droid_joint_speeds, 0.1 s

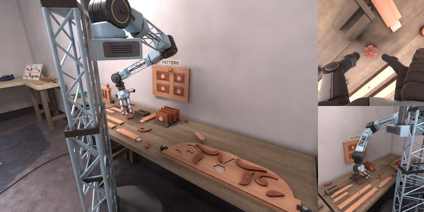R joints -40 105 56 105 62 -77 74, 111 521 69, 23 -5 -97, -12 -99 2, 63, tips 0 -44 176, 30 122 159, 0 42 178, -30 125 157. Torso joints 870. Camera 85 -830 584, 20 92 -35, 98 -22 -2

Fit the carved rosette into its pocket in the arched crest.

[-0.04, 0.03, -0.03, -0.06, -0.01, 0.03, 0.01, 0.58, 0.000, 0.000, 0.000, 0.000, 0.000, 0.000, 0.000, 0.000, 0.000, 0.000, 0.000, 0.000, 0.001]
